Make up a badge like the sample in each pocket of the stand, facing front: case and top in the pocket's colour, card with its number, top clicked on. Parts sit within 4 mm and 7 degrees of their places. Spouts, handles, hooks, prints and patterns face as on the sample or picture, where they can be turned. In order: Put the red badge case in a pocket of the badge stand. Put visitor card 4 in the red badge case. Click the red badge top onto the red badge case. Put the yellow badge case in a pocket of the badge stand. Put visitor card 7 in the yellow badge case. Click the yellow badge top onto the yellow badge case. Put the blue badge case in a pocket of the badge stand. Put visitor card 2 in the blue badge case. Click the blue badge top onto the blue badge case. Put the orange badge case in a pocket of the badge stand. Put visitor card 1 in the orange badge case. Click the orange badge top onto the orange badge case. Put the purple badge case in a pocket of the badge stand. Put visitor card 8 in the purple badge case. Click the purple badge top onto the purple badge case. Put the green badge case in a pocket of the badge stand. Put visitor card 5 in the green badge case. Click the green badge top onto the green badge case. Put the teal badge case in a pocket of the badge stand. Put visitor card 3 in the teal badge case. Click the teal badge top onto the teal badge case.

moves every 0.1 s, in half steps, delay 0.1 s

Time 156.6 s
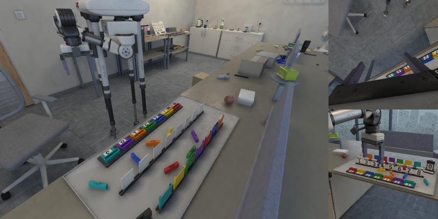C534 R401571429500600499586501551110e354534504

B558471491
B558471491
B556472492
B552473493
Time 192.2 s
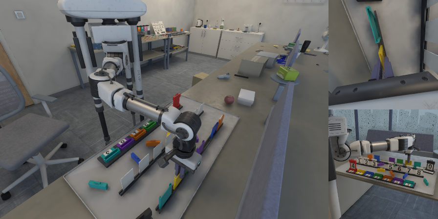C534 R519627333500600500421500561007e445564385

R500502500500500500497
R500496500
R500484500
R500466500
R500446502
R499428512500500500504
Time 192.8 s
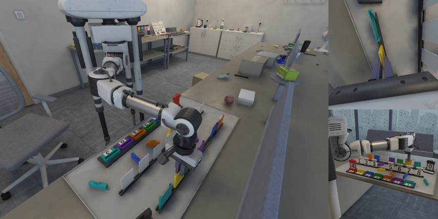C534 R519620334500600500421500561008e444561385

R499416531e485454501
R499414549e472448504
R495422565e462454505
R496434579e462462505
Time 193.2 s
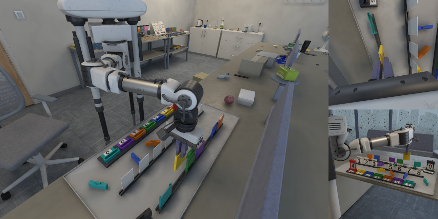C534 R519602344500600499421501561007e438551385

R496444587e461466507
R496454594e463470508
R495462600e470472507
R494470601e471476508
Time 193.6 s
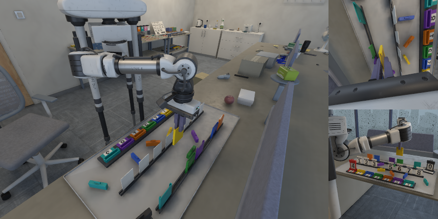C534 R517592364500600499421501561007e430544387

R494476603e478480507
R494482603e480482508
R494488603502500499500e484484506
R495494606e490484506
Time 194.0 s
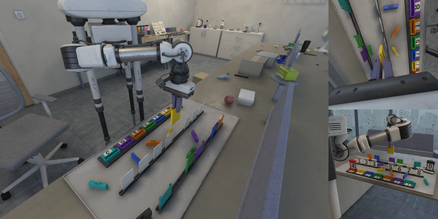C534 R516588386500600499421501561007e426540389

R495498608e497484505
R495504608502500500500e503488503
R495510606e508490502
R496516604e516496500
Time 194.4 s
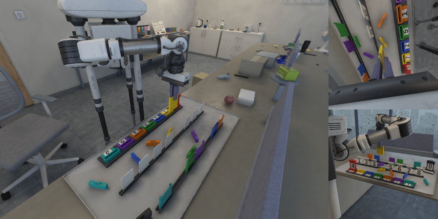C534 R514589409500600499421500561007e426536390

R496522604e523496499
R494532601e529492501
R493542597e535496500
R496554587e542504498
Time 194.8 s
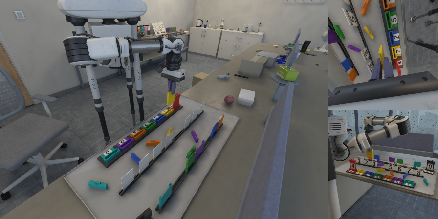C534 R513596431500600499421500561007e432535390

R496566577e547514495
R496574561e545520494
R497576540e536524494
R499564520e524524493
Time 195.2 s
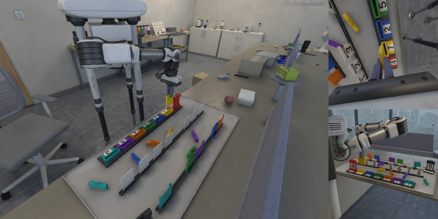C534 R512611444500600500421500561007e442539389

R500544508e514518495
R500522500
R500508500
hold
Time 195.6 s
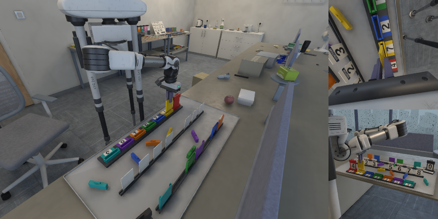C534 R512617445500600500421500561007e444541388

hold
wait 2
R498508500
R498518500500498500500
R498524501
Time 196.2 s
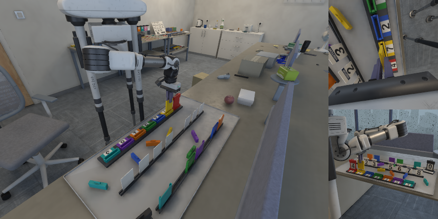C534 R512619445500600500421500561007e444542388

R498524501
R500522500
R500520500
R500512500
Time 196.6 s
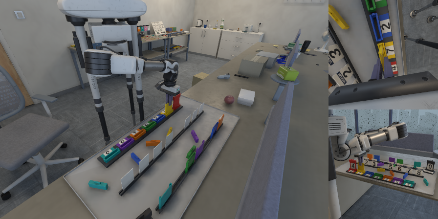C534 R512624445500600500420500561007e445545387

hold
hold
R500500500500500500519
hold
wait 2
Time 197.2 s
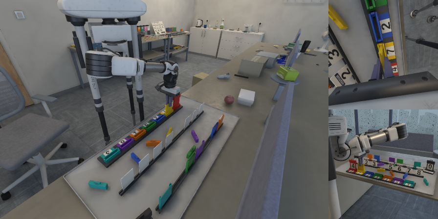C534 R512624445500600500420500561007e445545387

hold
hold
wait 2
R500494500
R500484500
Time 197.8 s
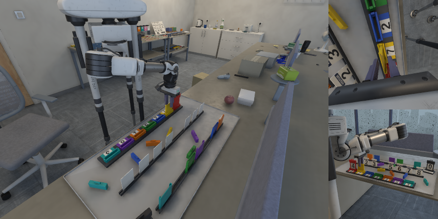C534 R512624445500600500420500561026e445545387

R497472493e485482503
R496462483e472476504
R491462461e452482501
R482472430e428494499
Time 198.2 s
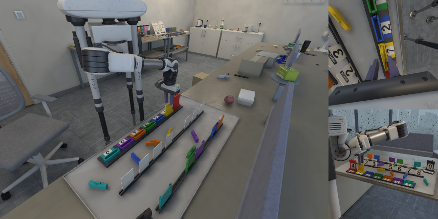C534 R511618443500600500420500560026e439541388

R476484410e416500501
R474490401
R472492401
R472492401
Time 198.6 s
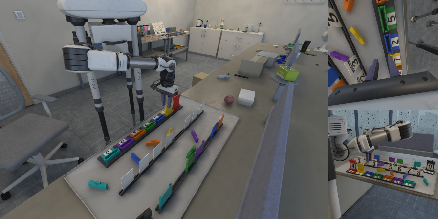C534 R506614423500600500420500560026e421543388

R473494399e438508510
R473496399e446504512
R473498399e455508510
R472498401e465510508
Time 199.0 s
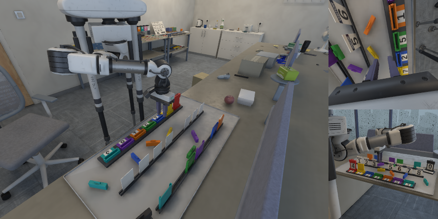C534 R500613401500600500420500560026e409545391

R472498401e470510507
R473500399498502500500e478512505
R473502399e487510503
R473502399e494510501
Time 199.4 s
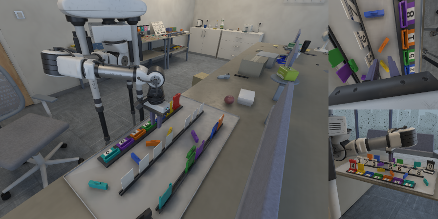C534 R494612379500600500421500561026e404547392

R472502401e499514498
R472504401e501516496
R475508408e510512494
R479512417e514510493
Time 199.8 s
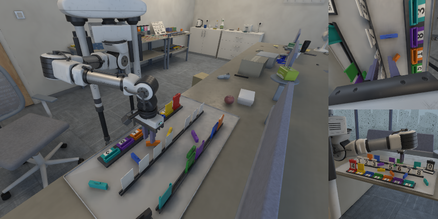C534 R488613357500600500421500561026e404550391

R484514439
R491518469
R496516489500500502500
hold
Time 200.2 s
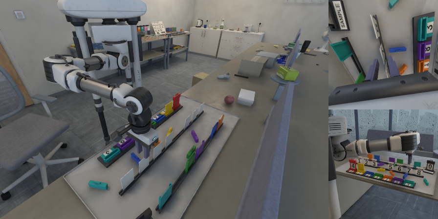C534 R485616346500600500421500561026e406553390

hold
hold
hold
hold
R502510500
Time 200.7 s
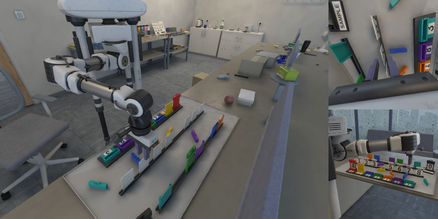C534 R485617346500600500421500561026e406553390

R501520502
R501526502
R500524500500500500474
R500516500
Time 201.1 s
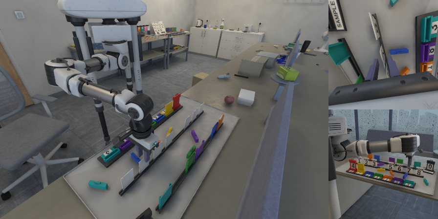C534 R485622346500600500421500561026e406556389

R500508500
hold
hold
hold
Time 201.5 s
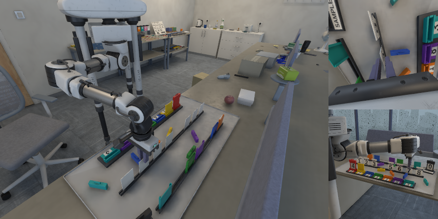C534 R485623346500600500421500561001e406556389

hold
hold
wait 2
R500488500
R500474500
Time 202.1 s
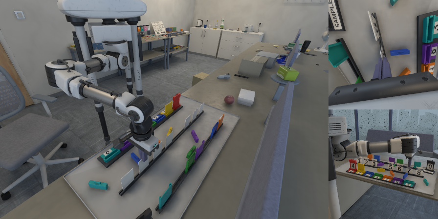C534 R485622346500600500421499561001e406556389

R502454500e499474504
R503436505e501460506
R504418517e498454510
R509410533e497452512
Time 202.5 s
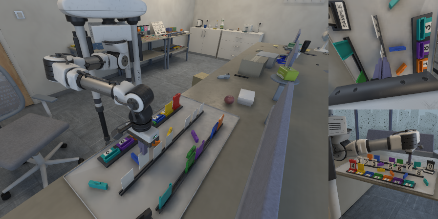C534 R486609348500600500421500561001e406549391

R514414553e495454513
R521426569e492458515
R524442582e495464513
R526454590e497464514
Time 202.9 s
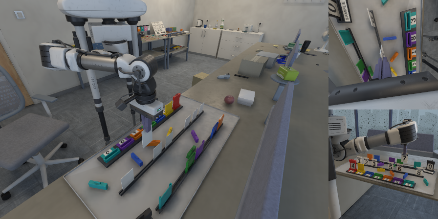C534 R490592363500600500421500561001e405539394

R526466597e500472510
R527476601
R529486602e510510492
R531492602
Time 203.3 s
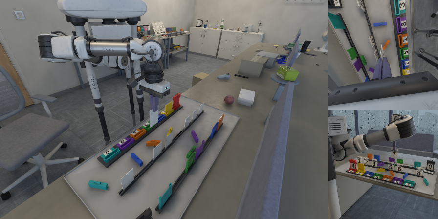C534 R495587384499600499421500561001e406536395

R529498602502500499500
R529500603
R529504603
R529510603e549508485
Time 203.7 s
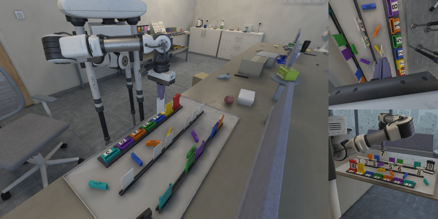C534 R502587407500600500421500561001e412534393

R529514602e556512482
R529516602e562494490
R527520601e573504488
R526524599e580524484
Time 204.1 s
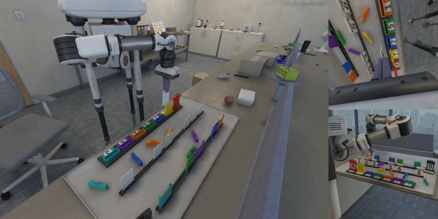C534 R508590429500600500421500561001e426535390

R524528588
R519528574
R512526546500500500500
R506524518
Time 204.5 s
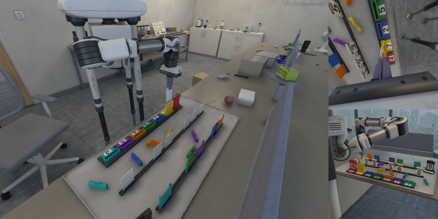C534 R512596445500600500421500561001e440537389

R501516502
hold
hold
hold
hold
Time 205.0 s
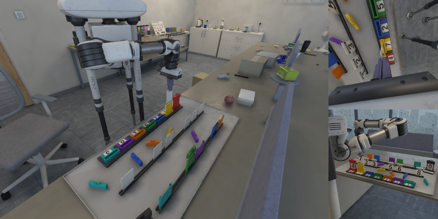C534 R512598445500600500421500561001e441538389

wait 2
R500504502
R500506502
R500508502500498500500
R500508500
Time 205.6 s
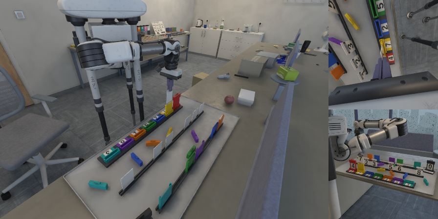C534 R512599445500600500421500561001e441539389

R498512500
R498518500
R500532500
R500546500e507512497
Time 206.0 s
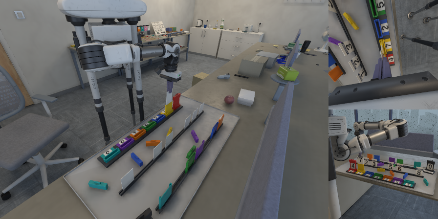C534 R512604445500600500420500561001e442541388

R500556502
R500558502
R500554500
R498542500
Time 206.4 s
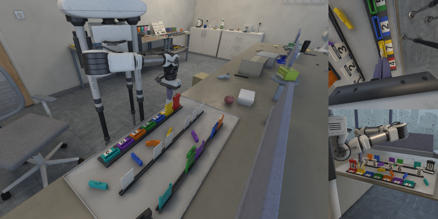C534 R512616445500600500420500561001e443546387

R500524500
hold
R500500500
hold
R500500500500500500525
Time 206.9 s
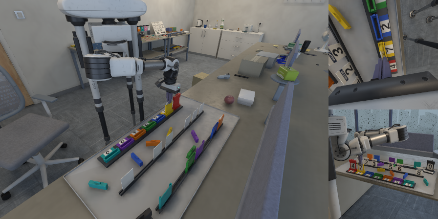C534 R512619445500600500420500561001e444548386

hold
hold
hold
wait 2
R500498500
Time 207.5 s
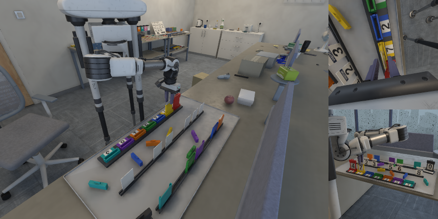C534 R512619445500600500420500561026e444548386

R500488500
R499478496e489482502
R500472475500496500500
R502470449500492500500
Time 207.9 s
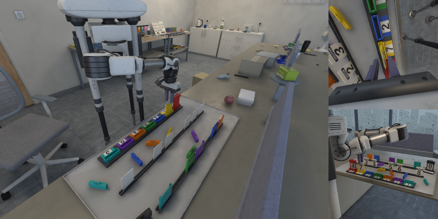C534 R512616444500600500420500560026e442545387

R500482420500486500500
R501496402500478500500
R500510395500472500500e447520498
R500518395500470500500e455518500
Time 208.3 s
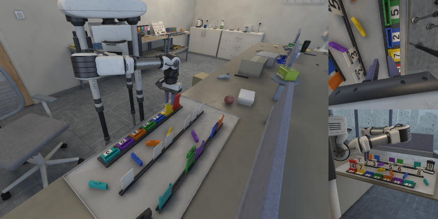C534 R512613426500600501413500549026e430548386

R501530400498472500500e466526498
R502542406498474500500e476534496
R501554428500482500500e484534496
R499560452500492500500e495534497
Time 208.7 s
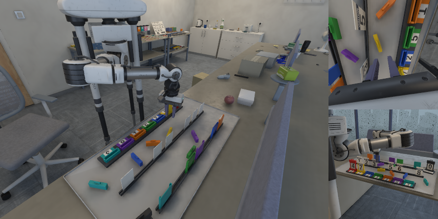C534 R512620405500600501405500531026e424555385

R500550475498496500500e499526498
R500534492e502516499
R500516500
hold
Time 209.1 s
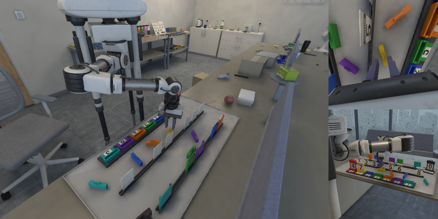C534 R512630401500600500404500528026e424559385

hold
hold
hold
R500510500
R500520500
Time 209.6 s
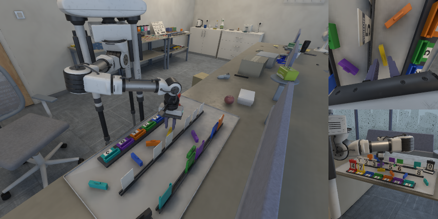C534 R512631401500600500404500528026e424560385

R500530500
R500534500
R500532500
R498526500500502500474
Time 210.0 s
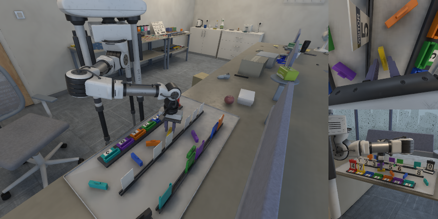C534 R512637400500600500404500528026e424564385

R500516500
R500506500500500500500
R500502502
hold
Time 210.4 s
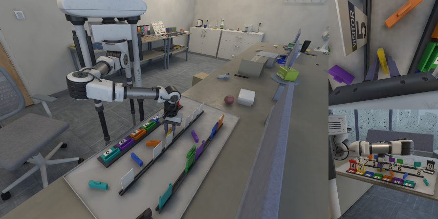C534 R512639401500600500404500529014e424565385

hold
hold
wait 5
R500488500e504488501
R501472502e502478500
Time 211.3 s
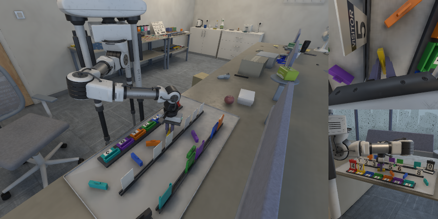C534 R512639401500600500404500529013e424564385

R501448515500504500500e498468501
R501428529500510500500
R500422553500518500500
R501424574500524500500
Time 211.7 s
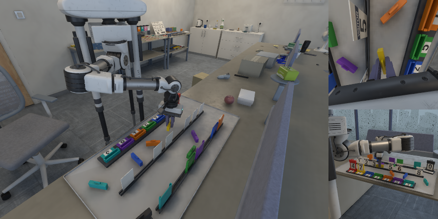C534 R512625407500600500407500536013e425557385

R502436589500526500500e528454505
R502446595502528500500
R503454601502526500500
R502460603502524500500e554466507
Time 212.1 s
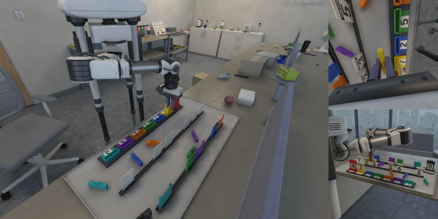C534 R512612428501600500416501554013e432548386

R501474599502516500500e558470508
R500488586502508500500e554480507
R500506553
R501516523
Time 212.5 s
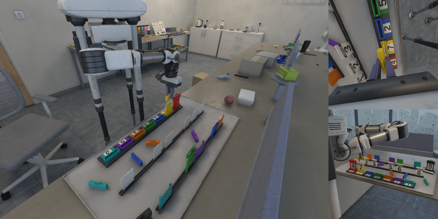C534 R512609445500600500420500560013e443543387

R501514504
R500506500
hold
hold
hold
